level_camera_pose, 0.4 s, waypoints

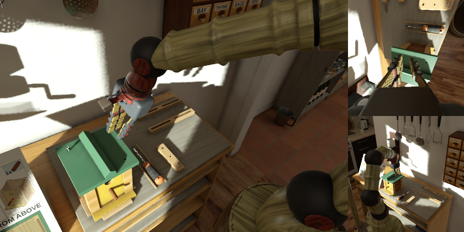R -115 482 453, -32 94 15, 68 34 -65, 22. Base. Camera 739, 7 67 74, 100 -10 0
R471620363468594515568534435022 B500500500

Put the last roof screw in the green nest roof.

R494631369468594515594533495022
